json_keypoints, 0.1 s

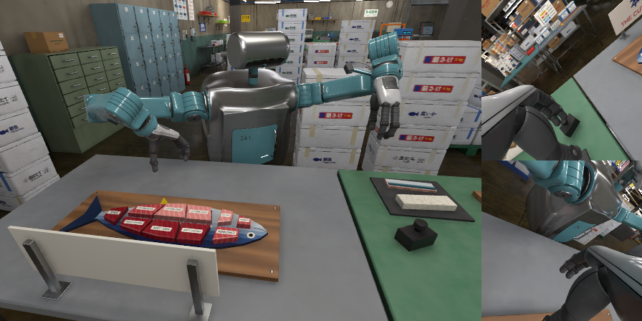R 369 -351 136, 1 -1 -100, -50 86 -1, 84, tips 15 -2 124, 21 96 126, 4 96 126. L 575 202 242, 1 0 -100, -94 34 -1, 45, tips 15 -16 124, 21 -77 126, 4 -77 126. Base. Camera 1062 -334 492, -84 25 -48, 30 95 -2
{"right": {"points": [368.4, -349.8, 256.5, 395.3, -395.7, 137.1, 343.2, -306.3, 135.9], "thumb": [15.0, -2.5, 124.5], "index": [21.2, 95.9, 125.6], "middle": [3.9, 96.2, 125.8]}, "left": {"points": [574.8, 202.1, 362.3, 544.7, 213.4, 242.1, 606.1, 190.9, 242.5], "thumb": [15.0, -16.4, 124.4], "index": [21.0, -77.2, 125.9], "middle": [3.9, -76.6, 125.6]}, "base": [0.0, 0.0, 0.000]}

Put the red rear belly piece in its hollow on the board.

{"right": {"points": [348.0, -327.9, 266.5, 363.3, -377.4, 146.5, 332.6, -278.4, 146.5], "thumb": [15.1, -2.4, 124.5], "index": [21.2, 96.2, 125.5], "middle": [3.9, 96.4, 125.8]}, "left": {"points": [574.7, 202.1, 362.2, 544.7, 213.4, 242.1, 606.2, 190.9, 242.4], "thumb": [14.8, -16.1, 124.3], "index": [21.0, -77.3, 125.9], "middle": [3.9, -76.7, 125.6]}}
